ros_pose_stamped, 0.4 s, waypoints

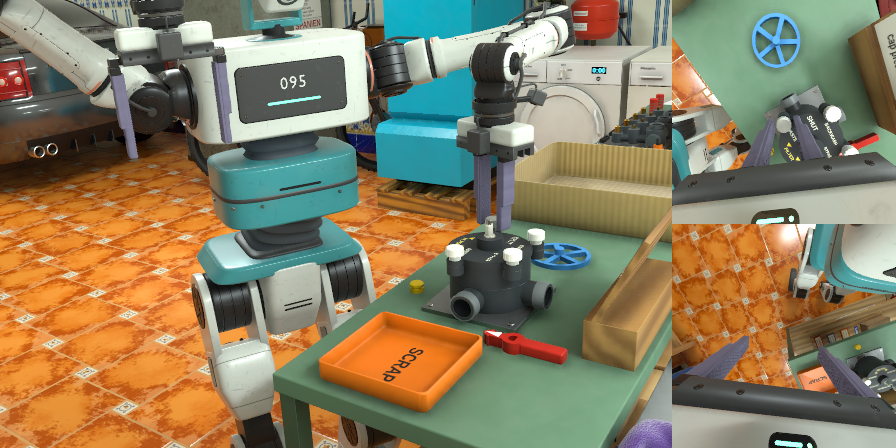R 290 -234 308, 0 0 -100, 0 100 0, 128. L 393 246 116, 0 0 -100, 99 16 0, 35. Camera 1325 -416 528, -87 35 -34, 40 91 -7
right_pose: {position: {x: 0.2898, y: -0.2345, z: 0.3079}, orientation: {x: 0.000, y: 1.000, z: 0.001, w: 0.000}}
right_gripper: {position: 0.1280}
left_pose: {position: {x: 0.3934, y: 0.2462, z: 0.1161}, orientation: {x: -0.646, y: -0.763, z: 0.002, w: 0.000}}
left_gripper: {position: 0.0353}

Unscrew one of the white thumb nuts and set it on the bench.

right_pose: {position: {x: 0.2898, y: -0.2345, z: 0.3079}, orientation: {x: 0.001, y: 1.000, z: 0.001, w: 0.000}}
left_pose: {position: {x: 0.3935, y: 0.2460, z: 0.1158}, orientation: {x: -0.909, y: -0.417, z: 0.000, w: -0.002}}
